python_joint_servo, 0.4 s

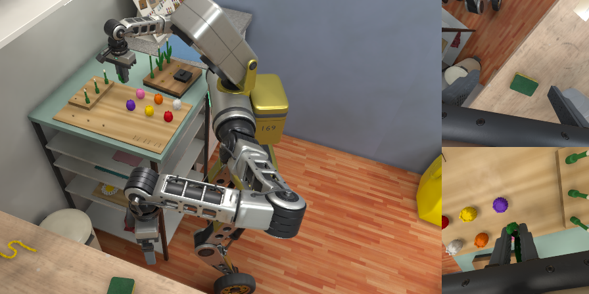R joints 81 66 -68 106 -90 103 -21, 418 -326 142, 1 1 -100, 86 -50 0, 15. L joints 28 114 -15 115 116 -95 17, 291 431 234, 0 0 -100, 0 100 0, 110. Torso joints 414. Base. Camera 211 889 1056, -11 -67 -74, -99 11 5
right.servo_j([1.408, 1.156, -1.192, 1.844, -1.571, 1.801, -0.369])
right.gripper.move(0.015)
left.servo_j([0.495, 1.994, -0.256, 2.001, 2.022, -1.653, 0.292])
left.gripper.move(0.110)
torso.move(0.414)
base.move(0.000, 0.000, 0.000)

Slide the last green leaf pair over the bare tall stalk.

right.servo_j([1.435, 1.406, -1.120, 1.889, -1.483, 1.878, -0.522])
right.gripper.move(0.014)
